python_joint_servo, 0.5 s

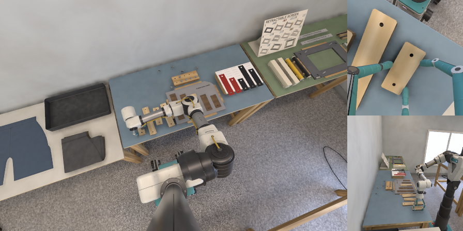R joints 60 8 -93 101 59 -89 3, 426 133 15, 0 0 -100, -1 100 0, 69, tips 0 -37 200, 37 21 200, -37 22 200. Torso joints 498. Base. Camera 30 -20 1137, 34 -11 -93, -30 -95 0
arm.servo_j([1.045, 0.146, -1.627, 1.763, 1.029, -1.550, 0.061])
arm.gripper.move(0.069)
arm.move_thumb(0.000, -0.037, 0.200)
arm.move_index(0.037, 0.021, 0.200)
arm.move_middle(-0.037, 0.022, 0.200)
torso.move(0.498)
base.move(0.000, 0.000, 0.000)

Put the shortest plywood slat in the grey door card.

arm.servo_j([1.060, 0.158, -1.610, 1.797, 1.047, -1.573, 0.070])
arm.gripper.move(0.054)
arm.move_thumb(0.000, -0.031, 0.199)
arm.move_index(0.034, 0.014, 0.199)
arm.move_middle(-0.033, 0.012, 0.199)
